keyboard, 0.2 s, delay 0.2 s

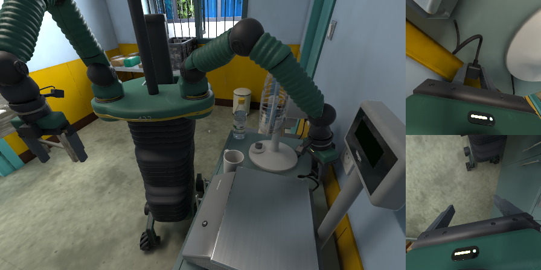R -439 352 417, 0 100 0, 100 0 -3, 110. L 403 533 483, 26 96 2, -17 3 98, 35. Base. Camera 583, -3 57 82, 100 5 0

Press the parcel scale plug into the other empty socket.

L> a12 r29 s32 k4 e7 l13 x10
